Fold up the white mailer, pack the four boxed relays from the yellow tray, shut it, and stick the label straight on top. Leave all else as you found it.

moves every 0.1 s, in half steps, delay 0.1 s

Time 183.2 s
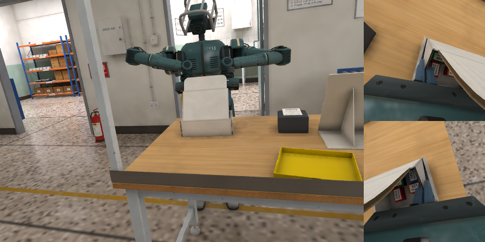C517 R497571556488581442405507530002e434505604 L548571544489581443401496513002e628526588

R504528513473500503500e515530487 L505528507475496505500
R502530511473500503500 L505528507475498505500
R502524509480500500500 L503522505481498502500
L504512503492498500500
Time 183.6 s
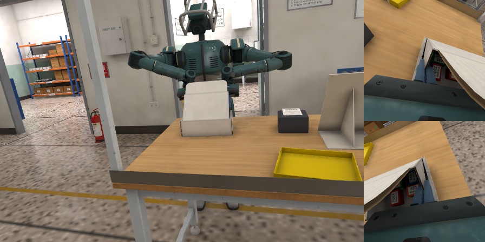C517 R497577558484564425405510528002e438511601 L548577546486565425401494514002e630533590

R501504504500498498500
L502504498
hold
L502504498502498500514
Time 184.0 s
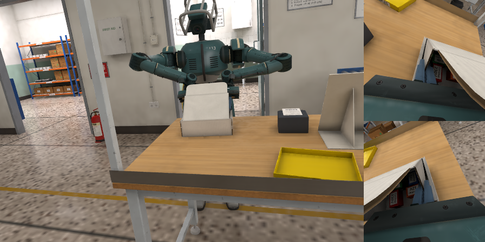C517 R498578559484560422404510528002e439513600 L548578547485561422401495514002e631534591

hold
hold
L498500500
R500504502 L499492514500500498500
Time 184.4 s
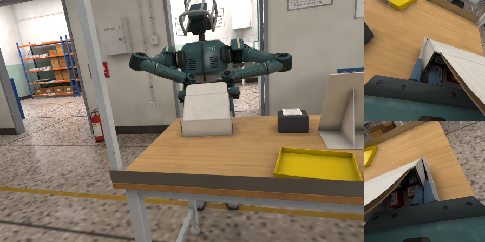C517 R498578559484560422404511527002e439513600 L549579547486562423401494514016e631534591

L502480541501502496500
L510470553504504493500
L526470546510504492500
L549476518518504489500
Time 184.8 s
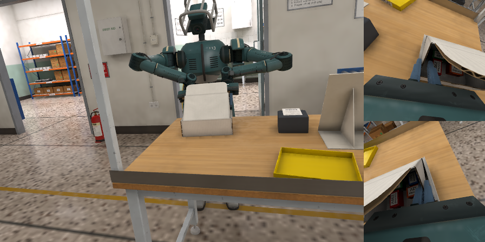C517 R498578559485560422404511527002e439513600 L550574555487564424401498516016e631533591

L576484484531502490500
L573492449538498491494
L543498419542494496500
L511504402541488498495
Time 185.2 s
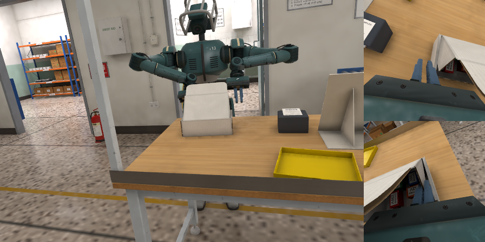C517 R498578559484560422404511527002e439513600 L564572549491580441401500516010e642525598

L496506397541482500500
L486508406538472505495
L477512418530454512500
L472514435522442514500
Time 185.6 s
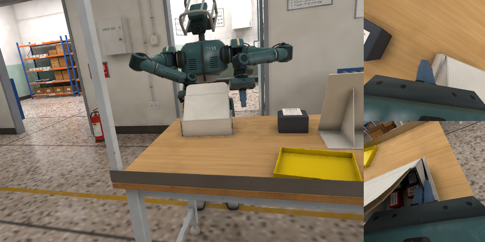C517 R498578559484560422404511527002e439513600 L563573529495594465400494498000e631522589

L471514449516436513500
L467514459513432515500
L464514464511432516500
L457516469509434516500
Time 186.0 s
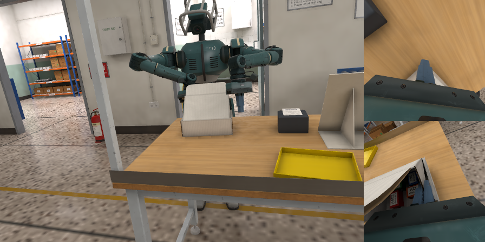C517 R498578559484560422404511527002e439513600 L556576518498597476414487452000e615524581

L447518477507434514500
L429522488506434513500
L410524501502436513500
L402528513500440512500
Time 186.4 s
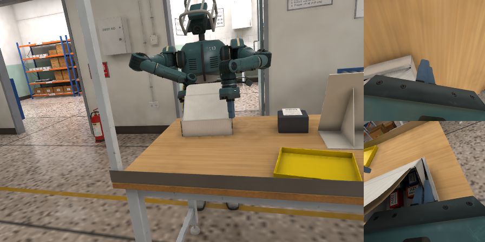C517 R498578559484560422404511527002e439513600 L546579514498598481443483419000e599526578

L404532520500446510500
R500504500502500498514 L428538523500460508500
L465544524499480504500
R498496512502498500513 L493538517500494502500
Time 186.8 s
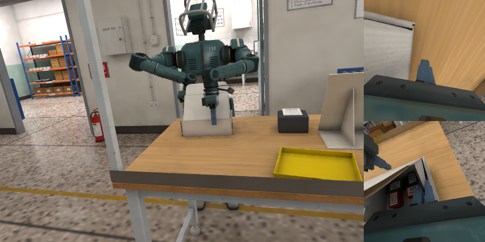C517 R498579559484561422404511527009e439513600 L526587518498598481481481404000e584530578

R495480536503492505500 L502518509
R486472550505490507500
R470474549511490506500
R446478536520492504500 L502504500
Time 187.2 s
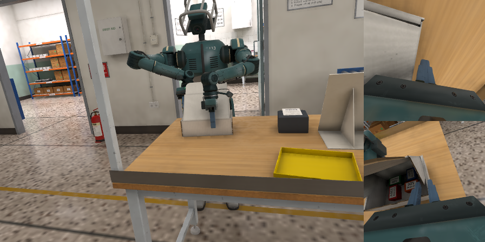C517 R495575567487563423403507522018e436510602 L525590520497598482482482403000e584532578

R419480519530494502500
R427466516537496497510
R467438524540496494500
R506416530536498493520
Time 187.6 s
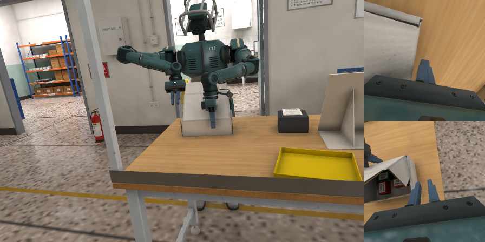C517 R482568572490579439402502519022e419502618 L525590520497598482482482403000e584532578

R529410530532498494500e511436518
R548418526523500496515e529438496
R567430513508500500500e554444472
R584448500491500502518e576448456
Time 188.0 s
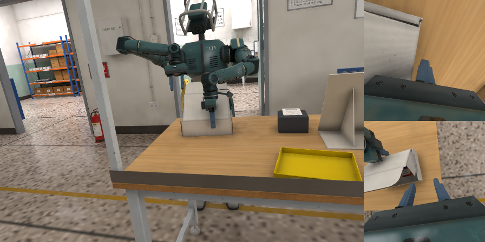C517 R489551578494589455402503519050e420489623 L526590520498598482482482403000e584532578

R594464490478500506500
R597476484472500507518
R591484481471502504500
R585490482473500503517
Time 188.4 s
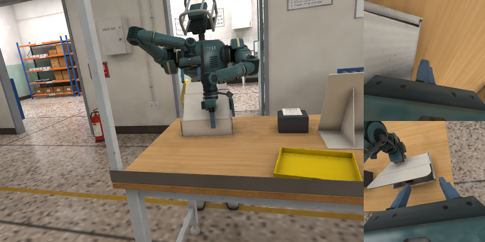C517 R508543576490581442402501518077e439479613 L526590520498598482482482403000e584532578

R579494481475500503500
R560498485481500504500
R528500493489500502500
hold
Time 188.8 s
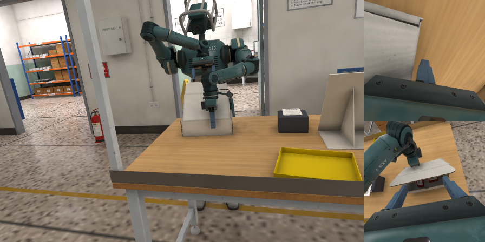C517 R523542573488570430402502519090e459476606 L526590520497598482482482403000e584532578

hold
hold
hold
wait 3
R497512483500498500500 L502500502
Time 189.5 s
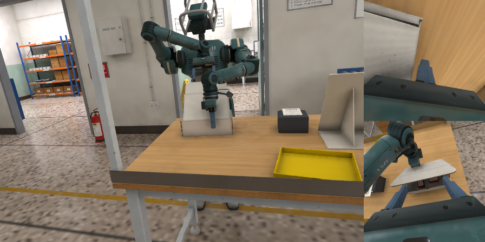C517 R523542573488570429402502519090e460476606 L526590520497598482482482403000e584532578

R496524471500496500500 L503498507
R496528479498496500500 L501498504
R501528496494498501500
R505534505487500502500
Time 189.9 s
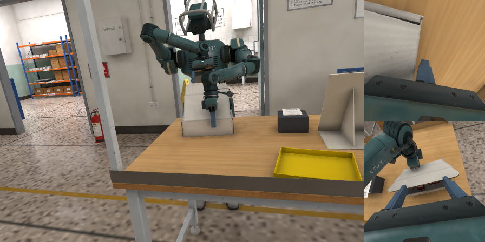C517 R522546569489569428401502517090e459478604 L526590521498598482482482403000e585532578

R504538511485500501500e537508489
R504542511487500502500
R502548509487500502500
R502552500487500502500
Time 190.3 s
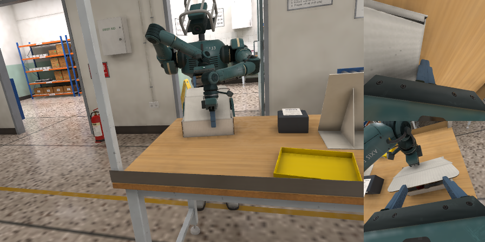C517 R523553573488561422401502517090e466479602 L526590520498598481482481403000e585532578

R500556490489500502500
R497556473491500502500
R495552462
R493542452
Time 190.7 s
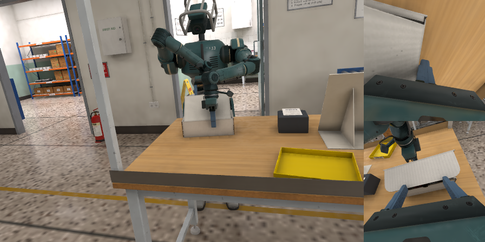C517 R523564571487556418401502517090e474486598 L526590520497598481483481403000e585532578

R492532449498500502500
R493518464
R497504483
hold
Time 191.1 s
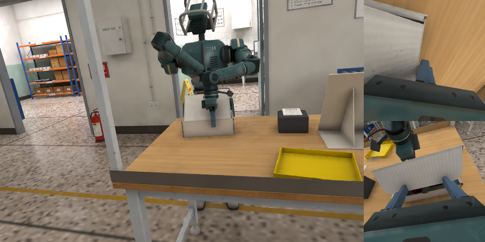C517 R522570564487555417401502516090e474491596 L526589520497598483482482403000e585532578

hold
R499506485509496498500 L508514502496494499500
R497512475517494495500 L516524499496490499500
R497514475521494496500 L515534497498492498500
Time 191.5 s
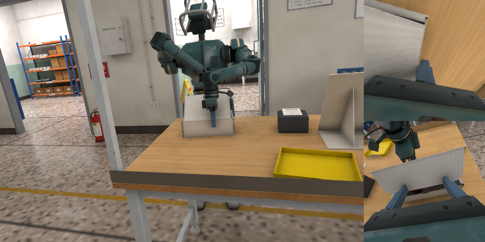C517 R522571563489559420401502515090e472491596 L526590520497598482485482403000e585532578

R499516484521496496500 L511538496
R503520496517498497500 L505536497
R501522506513500498500 L503536495
R504522513 L503538495
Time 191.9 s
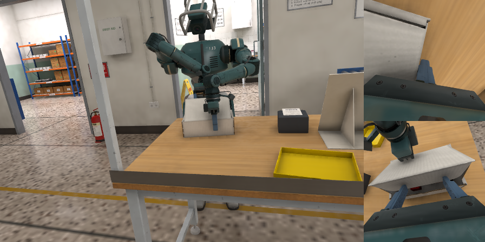C517 R522574561492570429401502513090e466491596 L528594520498598483488483402000e585534578

R503514517504500499500 L503536495
R503486527521500498500 L504536493
R502456531540498496500 L502532492
R501446504553498492500
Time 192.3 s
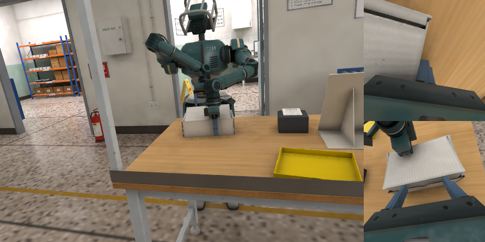C517 R522575566492575434401502514090e465491597 L528598519498599483488483402000e583536579

R498458469557498491500
R496492450553498490500 L501508496
R497530455544498492500
R499558473529498496500
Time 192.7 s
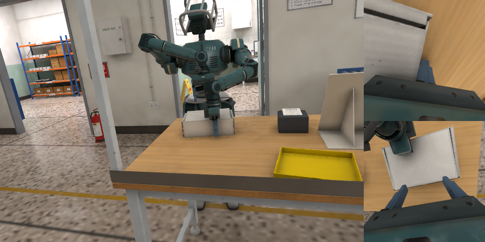C517 R521569561498596471401502514090e455490599 L528600518499598482488482402000e583537579

R501570494517498497500
R501562506511500498500
R503542507508500500500
R501522504
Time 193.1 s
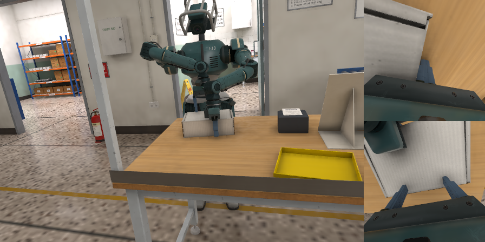C517 R521582560500599485401502513090e456501595 L528600518499598482487482402000e583537579

R502508502502500498500
hold
hold
R485472501496494499492 L499456494
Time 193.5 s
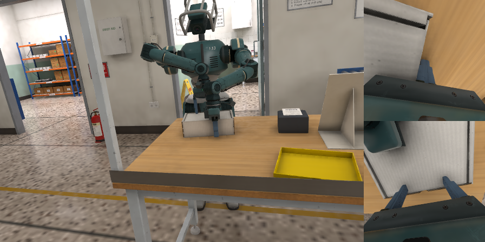C517 R521583560500599486401502513090e457503595 L528601518499598482488482402000e583537579

R467444500490486498478e457458524 L500412490498502500500
R448444496484478497500 L500386492496508499500
R438470496484472497477 L504398501497516495510
R432484495482468497500 L516428513495536493507
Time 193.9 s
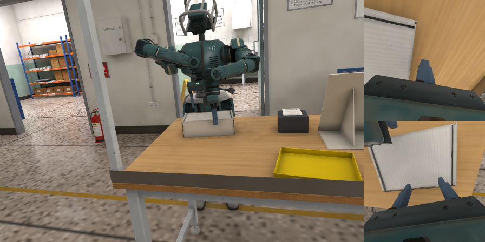C517 R514574559503598479400504501064e449497599 L528583517499598480484480403000e585530578

R432484495482468498481 L525460527492556490508
R432484495482470498500 L532480535488564487500
R432484495482470498481 L531488537489566486500
R432484495480470498500 L531492537491566486504
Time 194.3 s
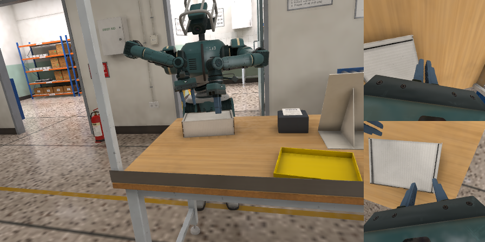C517 R499571558511594468403504477036e432496608 L533574523497596473446476419006e596524577

R438484496482472498500 L531492537490564488507
R460490496490482500500 L531492537490564488500
L531492537490566488503
R500502500500500500500 L532492535491566486500
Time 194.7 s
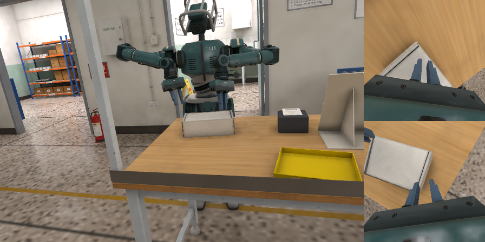C517 R488568558518590461408502460026e419499619 L540572531492594468413478456017e610523580

L532492535491564486503
R500500500500500500500 L530490536490564488500
R500500500 L530490536490566488504
R500500500 L531492537490566488500
